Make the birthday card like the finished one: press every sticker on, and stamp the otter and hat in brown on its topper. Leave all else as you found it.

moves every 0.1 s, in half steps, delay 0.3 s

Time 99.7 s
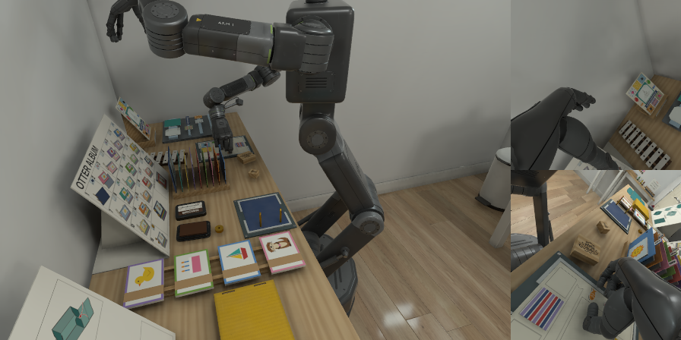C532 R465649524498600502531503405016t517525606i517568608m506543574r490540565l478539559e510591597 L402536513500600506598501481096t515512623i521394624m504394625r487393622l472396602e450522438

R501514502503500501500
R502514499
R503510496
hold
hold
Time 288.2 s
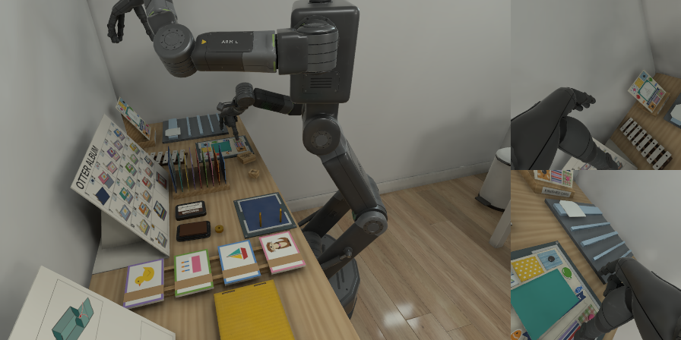C532 R466640549497600504437495578072t515488623i515606624m506543574r490540566l479539560e553618557 L404536510499600506598502483096t515512623i521394624m504394625r487393622l472396602e452535444

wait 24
Rt500508501i500490502
Rt500514502i500485502
Rt500515499i500484496
Rt500512494i500488491
Rt500511488i500489484
Rt501511484i501489487
Rt501510488i501490492
Rt501512493i501491497
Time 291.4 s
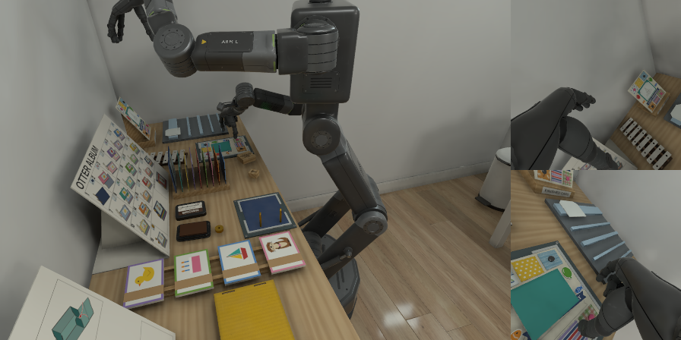C532 R466640549497600504437495578042t515507621i515584619m506543574r490540566l479539560e553618557 L404536510499600506598502483096t515512623i521394624m504394625r487393622l472396602e452535444

Rt500504497i500498498m500500499
Rt500500499i500499500m499500500
Rt500501500i500498501
Ri500497501
Rt500503500m501500500
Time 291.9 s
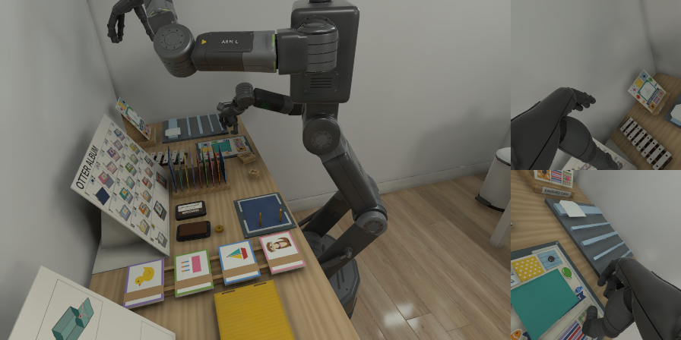C532 R466640549497600504437495578022t517521606i517572607m506543574r490540566l479539560e553618557 L404536510499600506598502483096t515512623i521394624m504394625r487393622l472396602e452535444

Rt501504499i501496498m501500500
Rt501510497i502490496m501500497r500501498l500500498
Rt500501500i500501500m500501500r500501500l500499500
Rm500500501l500500501
Rr500500501l500500501
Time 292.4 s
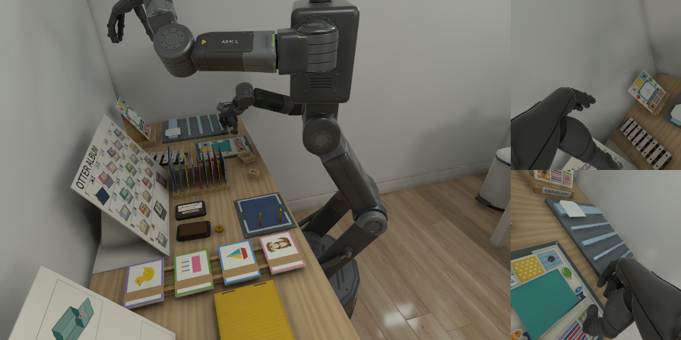C532 R466640549497600504437495578016t517524606i517567607m506543574r490540566l479539559e553618557 L404536510499600506598502483096t515512623i521394624m504394625r487393622l472396602e452535444

hold
hold
R502510499500498500500
R502528499501496502500e508496520
R504540500503494501500e513494529
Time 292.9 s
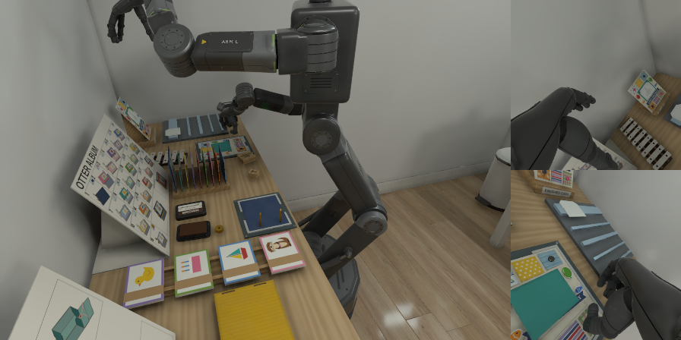C532 R466640549497600504437495578017t517524606i517570607m507543574r490541566l478539560e553618557 L404536510499600506598502483096t515512623i521394624m504394625r487393622l472396602e452535444

R504542500503492501500e516494526
R504530498501494502500e513498511
hold
hold
hold
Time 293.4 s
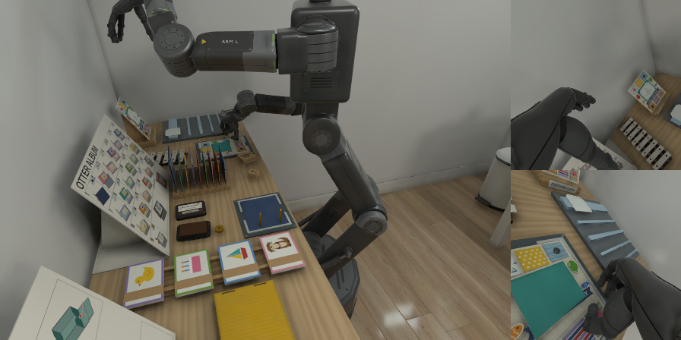C532 R466649549496600505433493574017t517524606i517570607m507543574r490541566l478539560e555617562 L404536510499600506598502483096t515512623i521394624m504394625r487393622l472396602e452535444

hold
Rt512499500
hold
Rt512499500
Rt511499499
Rt510500499
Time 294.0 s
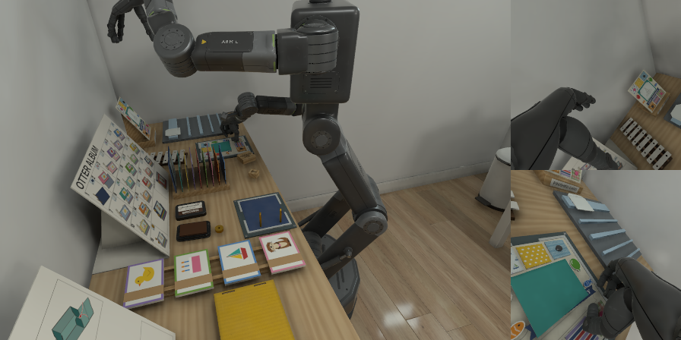C532 R466649549495600505433493574018t523524606i517570607m507543574r490541566l478539560e556617562 L404536510499600506598502483096t515512623i521394624m504394625r487393622l472396602e452535444

Rt510500498
Rt510500498
Rt510500497
Rt509500497
Rt509501496
